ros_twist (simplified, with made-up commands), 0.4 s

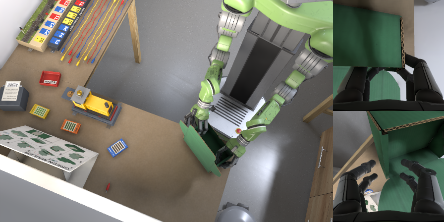R 540 -97 890, 61 10 -79, 35 86 37, 56, tips 18 -36 147, 18 36 147, -18 36 147, -18 -36 147. L 602 101 869, 72 -17 -67, 23 97 0, 3, tips 18 12 144, 18 -6 141, -18 -10 143, -18 8 142. Base. Camera 1019 27 2281, -33 -19 -92, -55 84 2

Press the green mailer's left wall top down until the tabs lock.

right_twist: {linear: {x: -0.009, y: 0.087, z: 0.073}, angular: {x: -0.34, y: 0.84, z: 0.15}}
right_gripper: {position: 0.063}
right_thumb: {thumb_x: 0.000, thumb_y: 0.000, thumb_z: 0.000}
right_index: {index_x: 0.000, index_y: 0.000, index_z: 0.000}
right_middle: {middle_x: 0.000, middle_y: 0.000, middle_z: 0.000}
right_ring: {ring_x: 0.000, ring_y: 0.000, ring_z: 0.000}
left_twist: {linear: {x: 0.000, y: 0.000, z: 0.000}, angular: {x: 0.00, y: 0.00, z: 0.00}}
left_gripper: {position: 0.000}
left_thumb: {thumb_x: 0.000, thumb_y: 0.000, thumb_z: 0.000}
left_index: {index_x: 0.000, index_y: 0.000, index_z: 0.000}
left_middle: {middle_x: 0.000, middle_y: 0.000, middle_z: 0.000}
left_ring: {ring_x: 0.000, ring_y: 0.000, ring_z: 0.000}
cmd_vel: {linear: {x: 0.000, y: 0.000}, angular: {z: 0.000}}
